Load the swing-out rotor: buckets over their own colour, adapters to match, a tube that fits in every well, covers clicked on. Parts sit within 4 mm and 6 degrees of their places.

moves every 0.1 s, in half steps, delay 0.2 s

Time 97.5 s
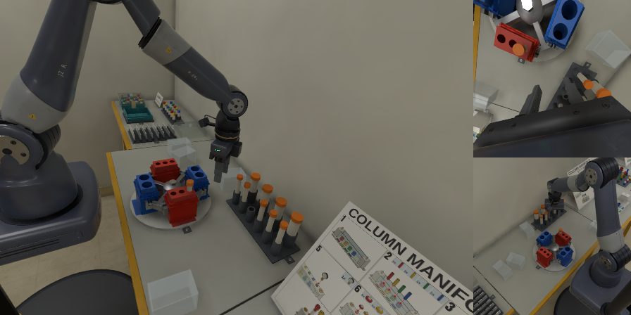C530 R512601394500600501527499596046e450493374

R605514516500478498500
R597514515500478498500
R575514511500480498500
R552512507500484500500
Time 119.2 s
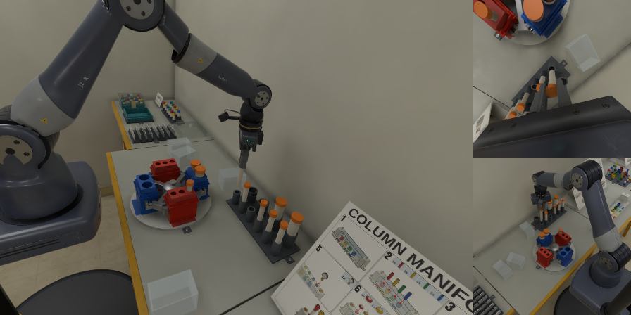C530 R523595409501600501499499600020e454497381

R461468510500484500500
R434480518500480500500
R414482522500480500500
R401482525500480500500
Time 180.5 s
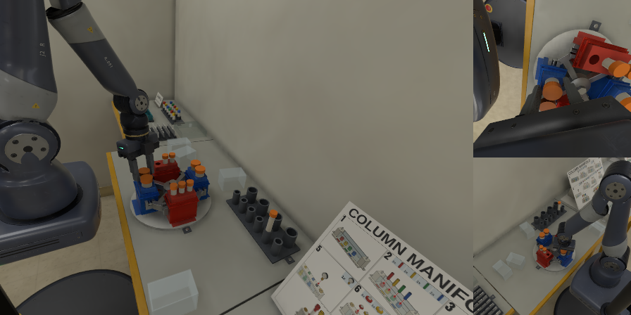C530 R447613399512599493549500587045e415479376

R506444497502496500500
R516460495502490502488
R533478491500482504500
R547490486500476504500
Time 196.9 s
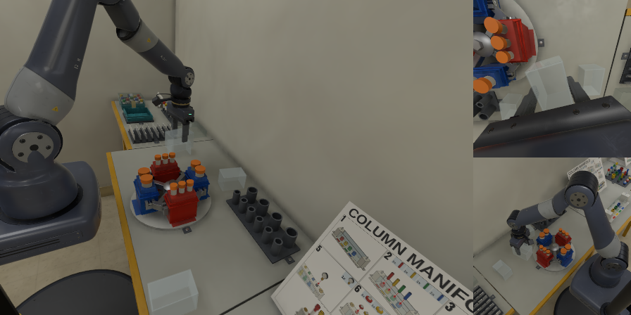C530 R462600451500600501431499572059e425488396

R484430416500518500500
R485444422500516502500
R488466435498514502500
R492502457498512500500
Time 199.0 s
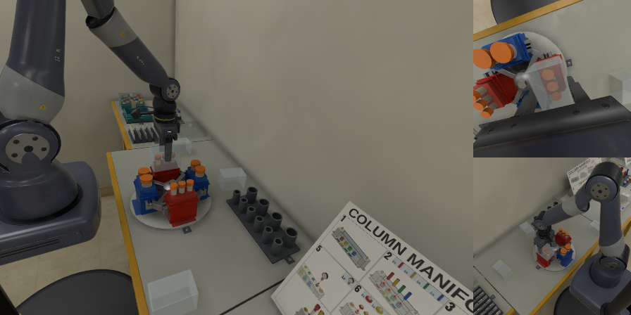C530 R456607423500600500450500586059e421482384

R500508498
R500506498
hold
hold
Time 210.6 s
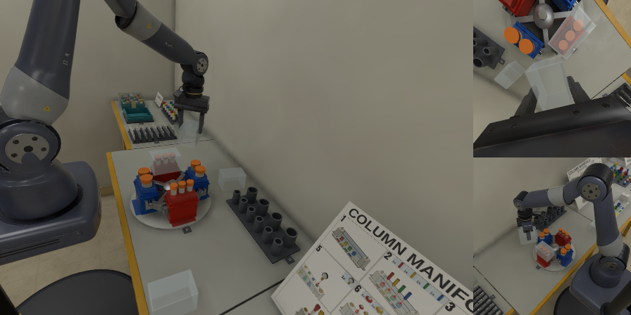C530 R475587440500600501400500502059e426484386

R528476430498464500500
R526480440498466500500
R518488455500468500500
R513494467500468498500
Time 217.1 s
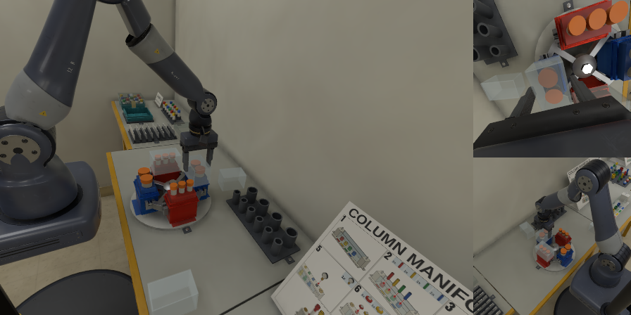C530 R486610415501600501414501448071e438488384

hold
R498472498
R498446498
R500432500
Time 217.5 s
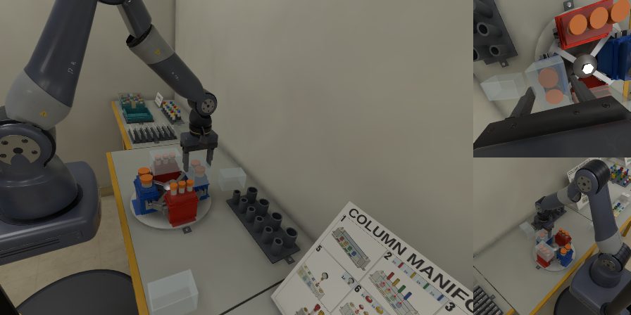C530 R486610416500600501414501448071e437488383

R506440503500502502500
R529462517500506500500
R551490531500510500538
R570514545500512500500
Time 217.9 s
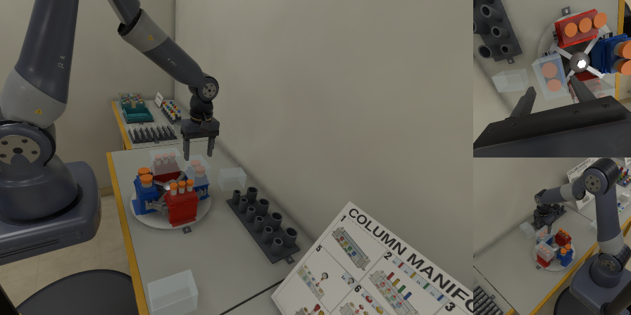C530 R486598416500600501414501449071e432485380

R580526550500512500500
R584532552500510500500
R582534550500510500500
R574534547500512498500
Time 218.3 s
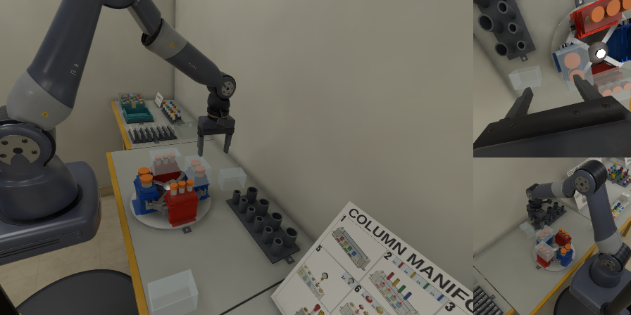C530 R502600426500600501410500457093e446495389

R565536540500512498500
R540546526
R517554510502504500500
R502554500
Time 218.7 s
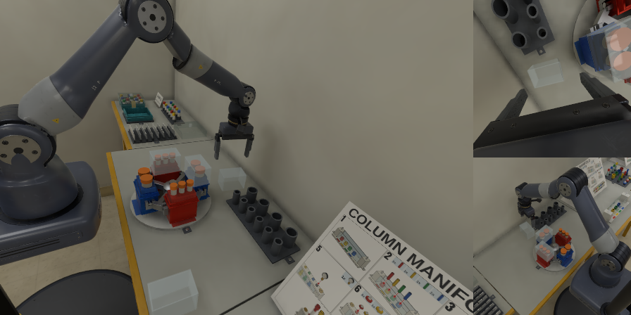C530 R516607435500600500407500463109e455505395

R498548498
R498534498
R498520498
hold
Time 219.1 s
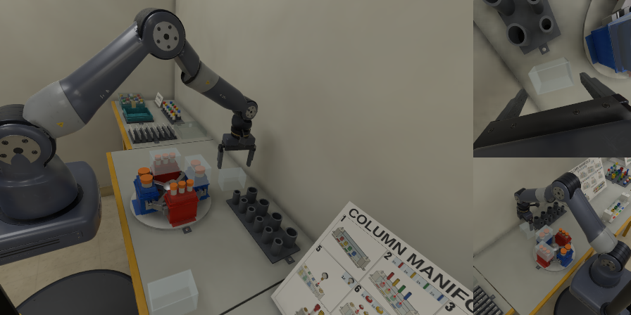C530 R518619436500600501406500465109e460512398

hold
hold
hold
R500512498500498498500
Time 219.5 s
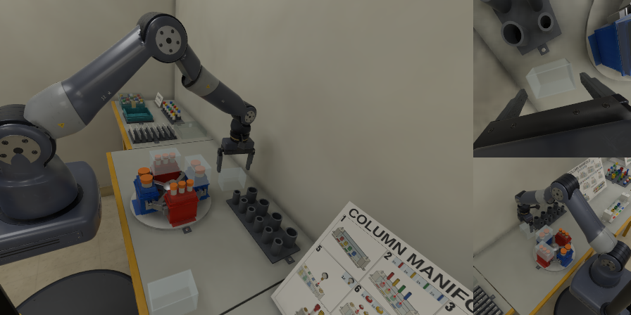C530 R518621436500600501406500465109e461513398

R500528498
R498536498
R498532498
R498524498
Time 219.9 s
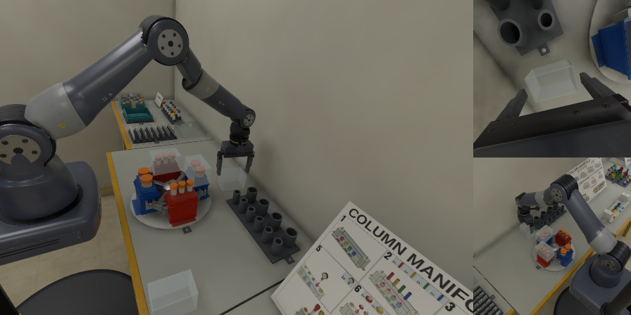C530 R518626436501600501407501464109e462515399

R500514500
R500506500
hold
R498498498
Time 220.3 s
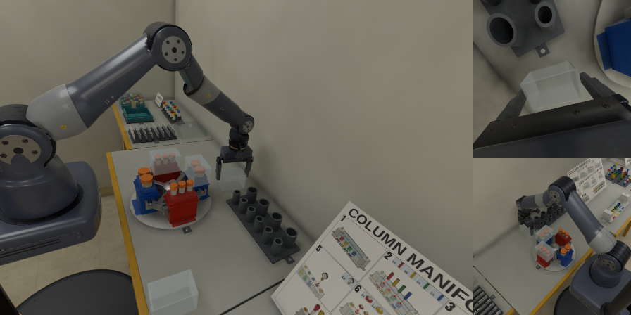C530 R519630437501600501407501464109e463518400

R498498498500500500475
hold
hold
hold
hold
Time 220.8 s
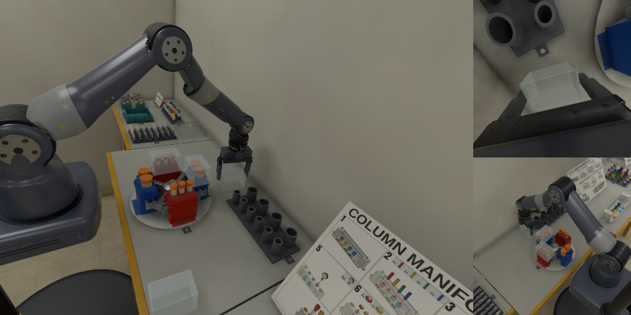C530 R518630436501600501407501464095e463518400

hold
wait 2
R500468498
R500436498
R498408498
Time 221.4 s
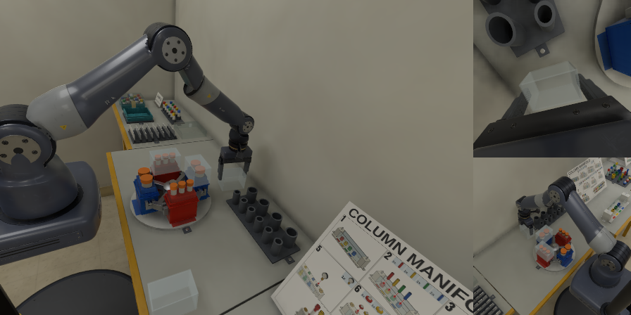C530 R518630436501600501407501464093e463518400

R496394498500502500500
R491394493500510500500
R483408488500520500500
R477430486500526500500
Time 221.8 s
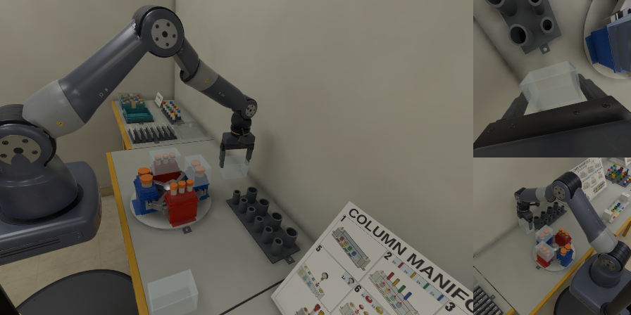C530 R518610436501600501406501465093e456506395

R470450481500528500500
R453458470500532502500
R434458458500536502500
R424462453500536500500
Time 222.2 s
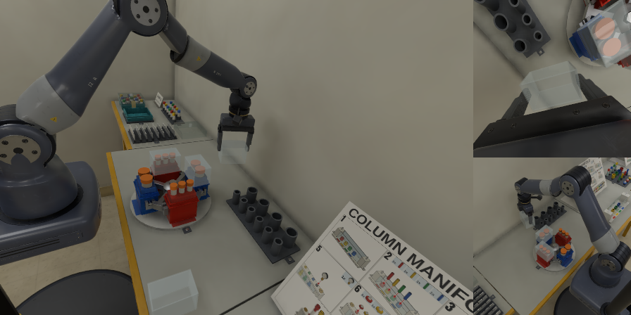C530 R512596433501600501401501484093e448496390

R420472452500536500500
R420480452500538502500
R420484450500538502500
R422486451500538502500
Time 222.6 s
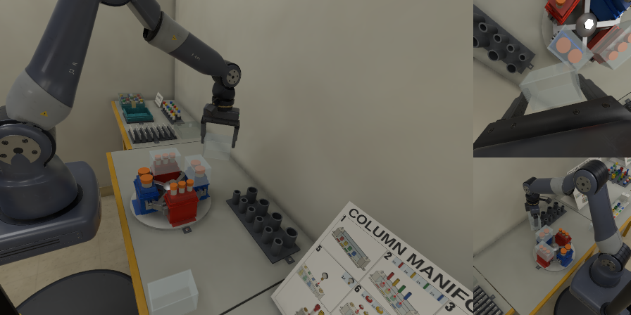C530 R496589423501600501401501512093e434486381

R420488450500538500500
R420490452500538500500
R422492453500538502500
R422494451500538502500
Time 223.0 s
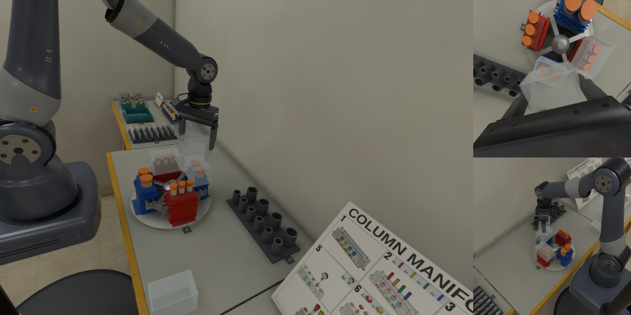C530 R479587413501600501408501540093e419479372

R424496453498538502500
R422498453498538500500
R428500455500536500500
R443500463500532502500
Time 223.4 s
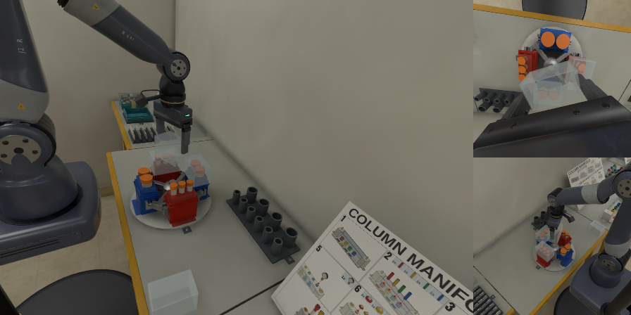C530 R463586403501600501423500564093e405476363

R462502476500530502500
R473506483500528500500
R479514486500524500500
R487542491500516502500
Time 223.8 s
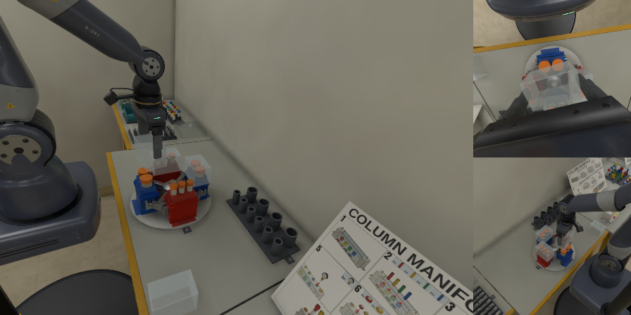C530 R451586396501600501441500581093e397476357

R496568498
R500574500500500500500
R500564498
R500542498
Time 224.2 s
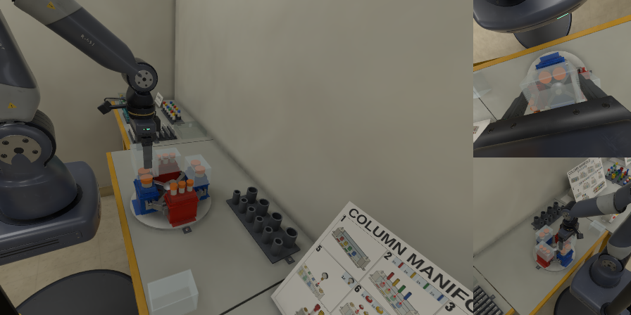C530 R449595395500600500449500586093e402476360

R500522498
R500508500
hold
hold
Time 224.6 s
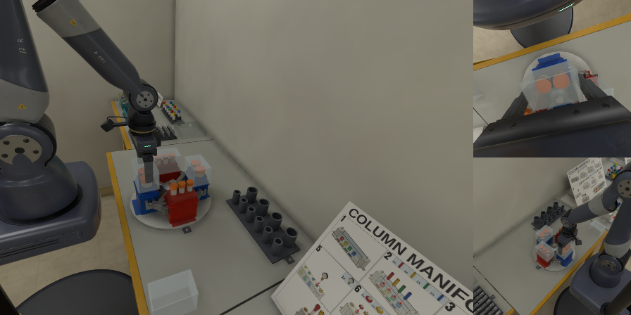C530 R449605395500600500449500586093e411477367

hold
R500502498
R502506498
R500510498
R500510500
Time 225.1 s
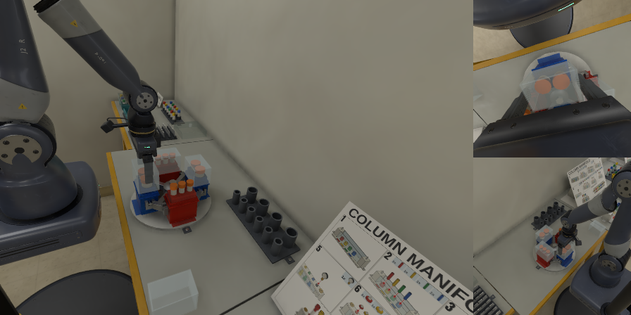C530 R449606395500600501449500586093e412477368

R500510500
R500512500
R500510498
R500506498
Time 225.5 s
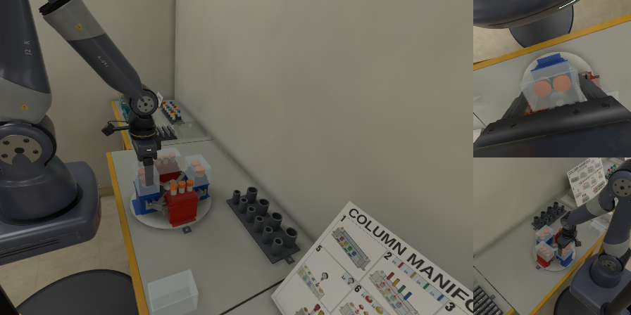C530 R449609395500600501449500586093e415478369

hold
hold
hold
hold
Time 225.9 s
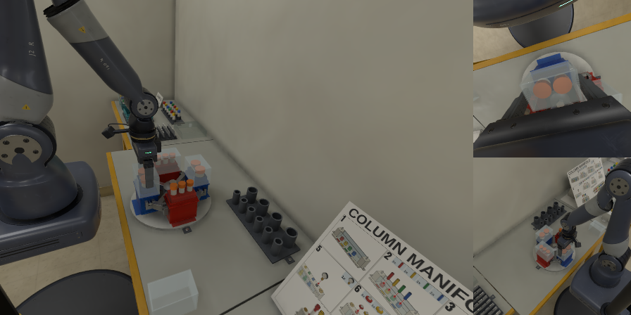C530 R449610395500600501449500586093e415478370

hold
R500506500
R500512500
R500518498
R500522498
R500524500
R500528500
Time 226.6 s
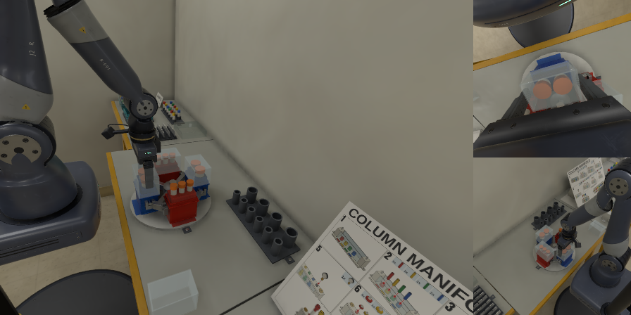C530 R449610395501600501449500586093e416478371

hold
hold
R500516498
R500506498
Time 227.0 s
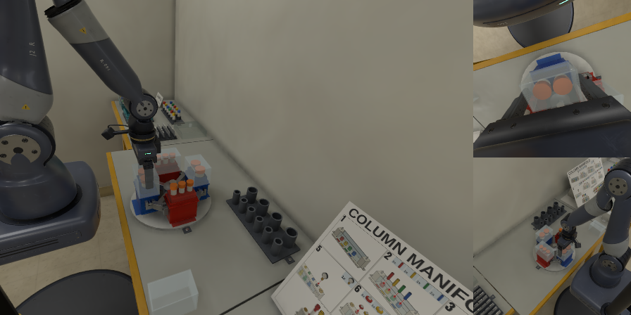C530 R449611395501600501449500586093e417478371

R500498498
R500490500
R500488500
R500488500
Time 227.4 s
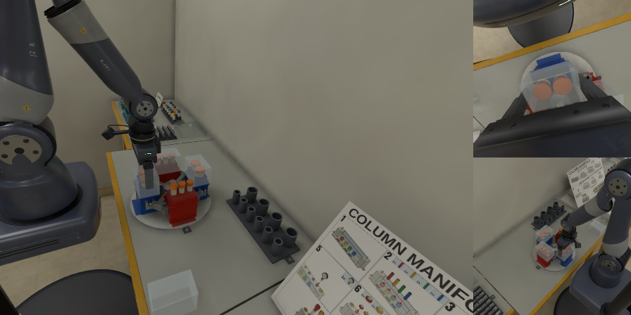C530 R449611394501600501449500586093e416478370

hold
hold
hold
R500500498
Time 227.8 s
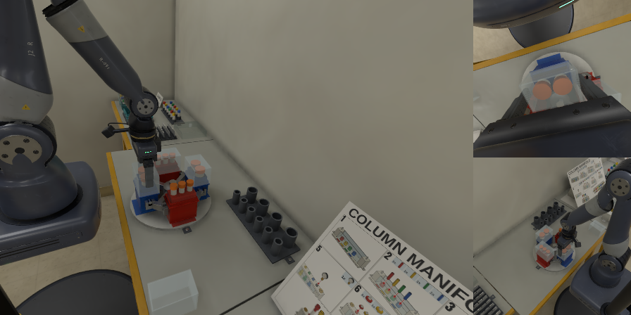C530 R449610395500600500449500586093e415478370

R500506498
R500506498
R500502500
R500496500
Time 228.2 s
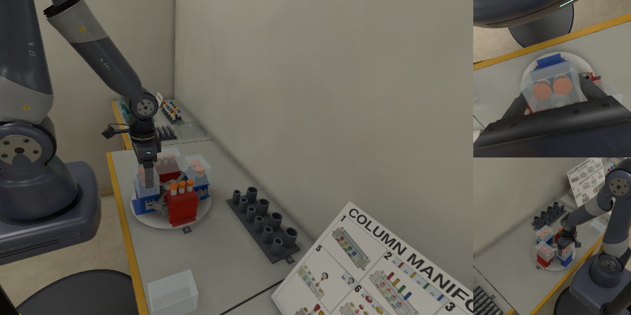C530 R449611395500600500449500586093e416478371

R500500500500500500511
hold
hold
hold
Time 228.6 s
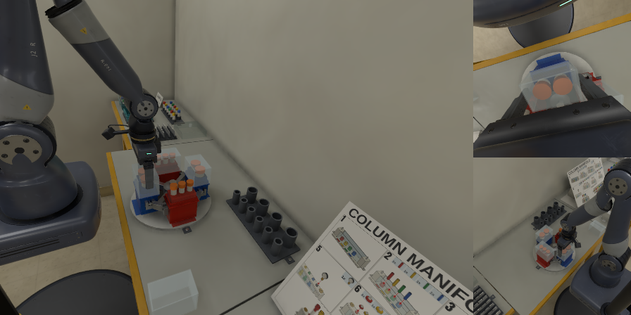C530 R449611395500600500449500586103e416478371

hold
hold
R500472498
R500442498
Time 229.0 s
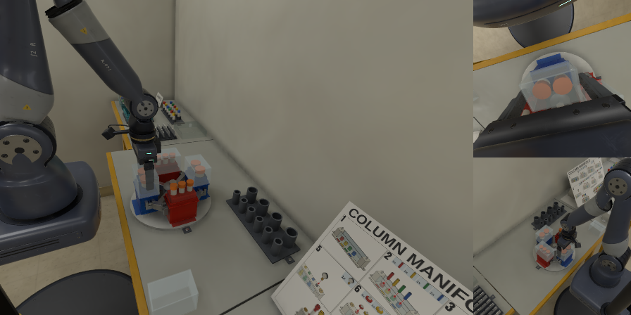C530 R449611395500600500449500586104e416478371

R500424498
R503428494
R515456471500502500500
R529490444500504500471
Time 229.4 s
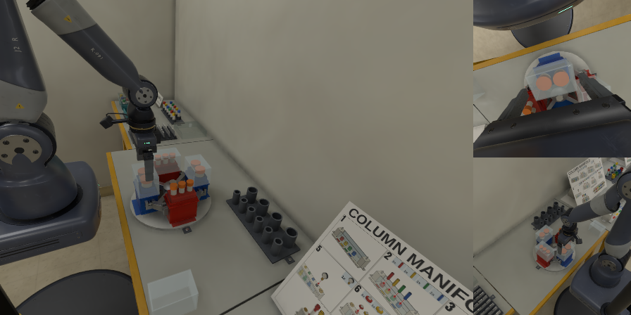C530 R449598394501600501449500586104e402476361

R541512421
R546524410500502502500
R547530404500502500500
R549534404
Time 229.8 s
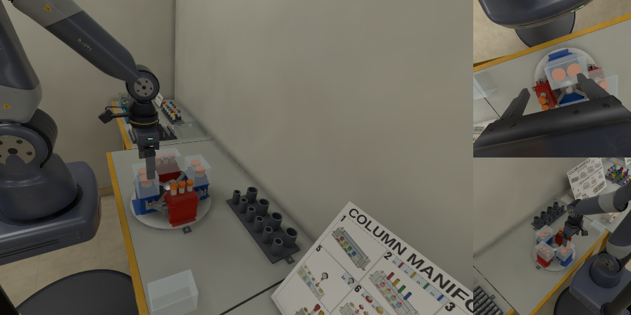C530 R455596384501600501451499587094e402476360

R549536404498502500500
R549538404498502500500
R549538404498502500500
R549538404498502498500
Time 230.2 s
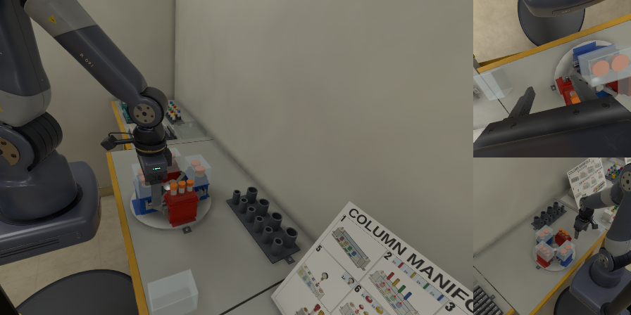C530 R466604361500600501452499588075e418478358

R549538406498502498500
R547538408498502500500
R549538406498502500500
R549538408
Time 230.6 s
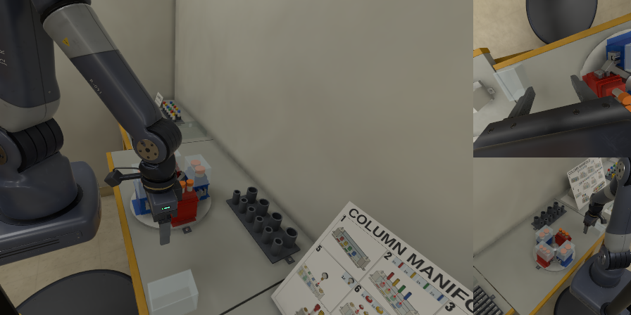C530 R477611341500600501454499589075e434483349

R539532423498502500500
R529528442
R517520463500502498500
R508514483500502498500
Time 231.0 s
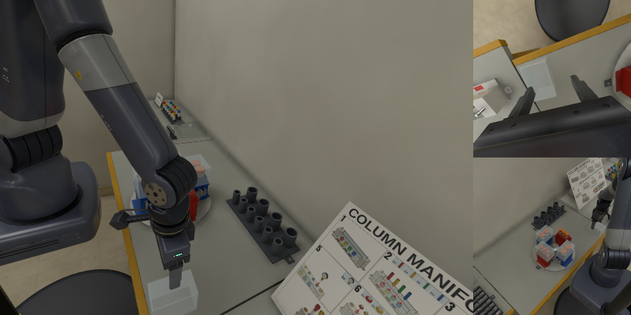C530 R485618324500600501455499589075e442488341

R503506494
hold
hold
hold
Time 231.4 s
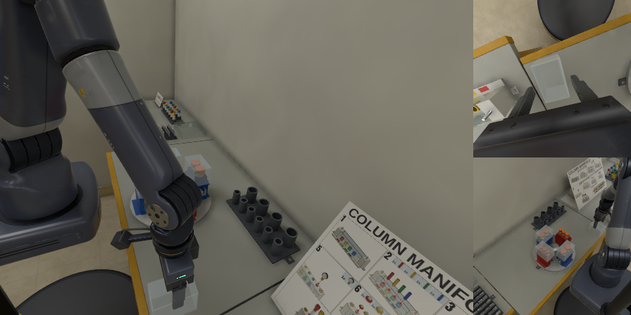C530 R488621319501600501456499590075e446491337

hold
hold
R500500502
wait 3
R498512500
R500526500498500500500
R500534500
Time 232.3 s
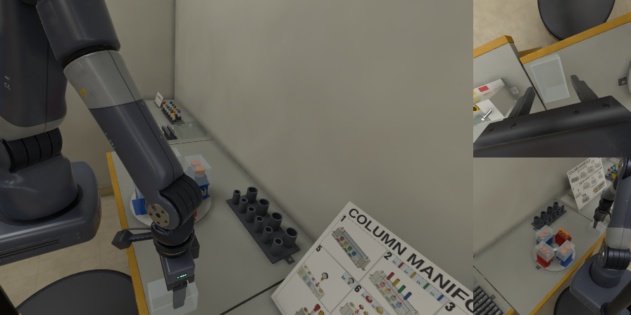C530 R488622319501600501456500590075e447492337

R500534500
R500526500
R498516500
hold
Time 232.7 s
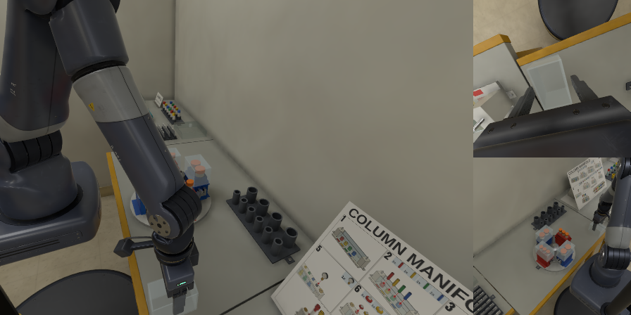C530 R488629319500600500456500590075e452496335

hold
R500500502500500500475
hold
hold
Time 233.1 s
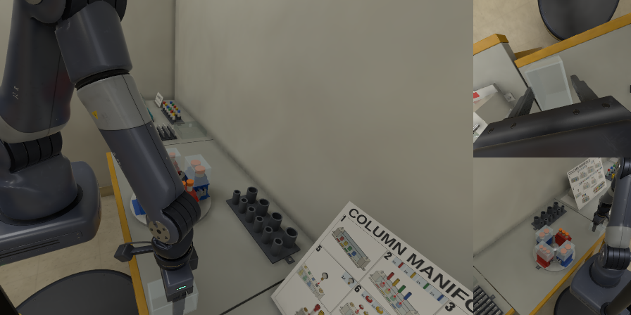C530 R488630319501600500456500590075e452496335

hold
hold
hold
hold
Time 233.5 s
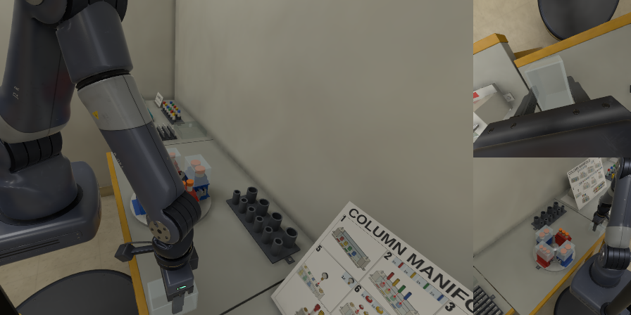C530 R488630320501600500456500590059e452497335

hold
R497480508
R496462520500498500500
R494446548
R490440569500498500500
R489434581
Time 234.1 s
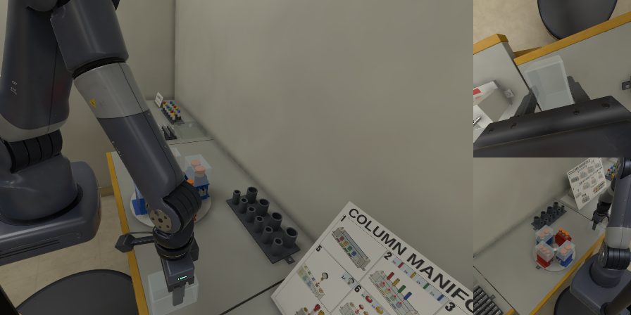C530 R487624325501600500455500589059e447492340

R486434585502498500500
R486436585502496500500
R488434585
R488434585
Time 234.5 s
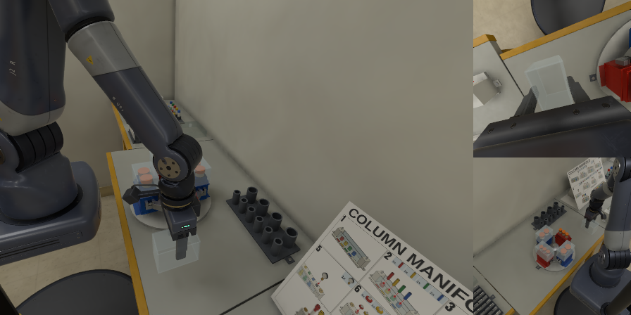C530 R485610343501600500453501588059e435483352

R488436583502498502500
R490436583
R490436585500498500500
R490436589500498500500
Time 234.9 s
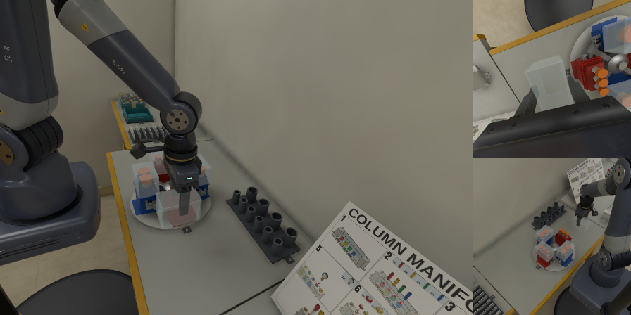C530 R482597359500600500452500588059e424479358

R490440587502498500500
R491448581502498500500
R491462574502496500500
R495500550
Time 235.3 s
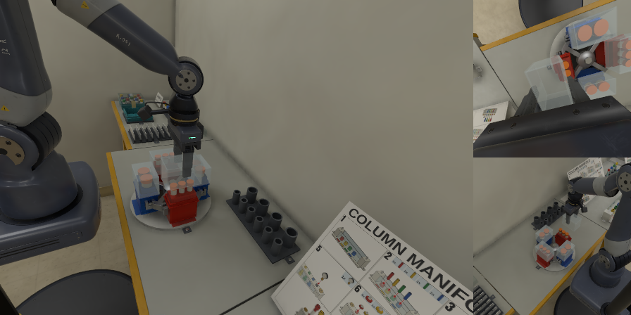C530 R480584378501600500451500587059e413477361

R498540524
R499576506
R500592500
R500582498
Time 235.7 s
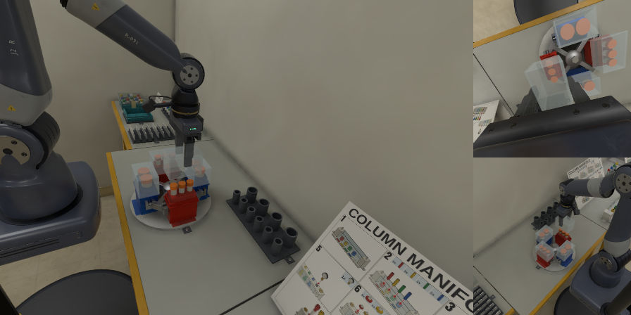C530 R479587387500600501450500586059e414477364

R500564498
R498540498
R498520498
R498508498
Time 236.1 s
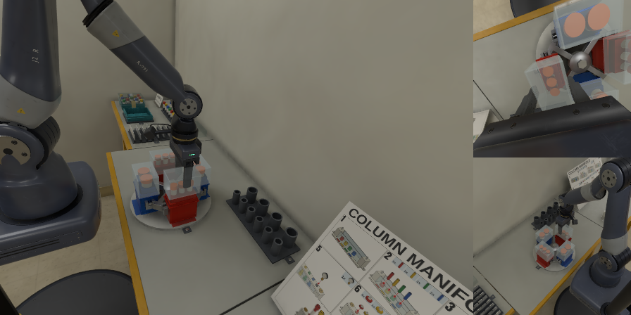C530 R479605387500600501450500586059e428481368

R500502500
hold
hold
hold
hold
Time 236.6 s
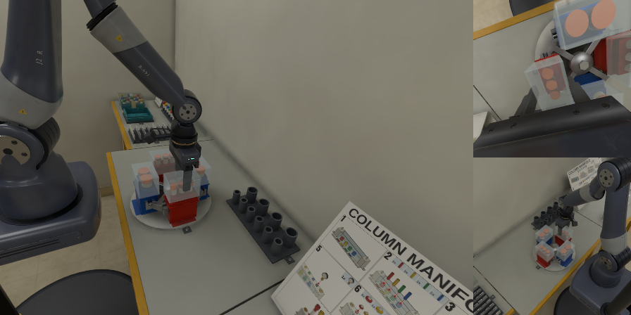C530 R479606387500600501450500586059e429481369

R500498498
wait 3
R500502498
R500506498
R498510498
R498510498
R498512498
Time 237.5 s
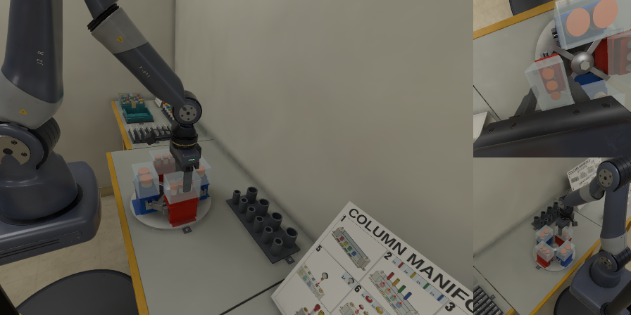C530 R479607387500600501450500586059e429481369

R500512498
R500510500
R500506500
hold
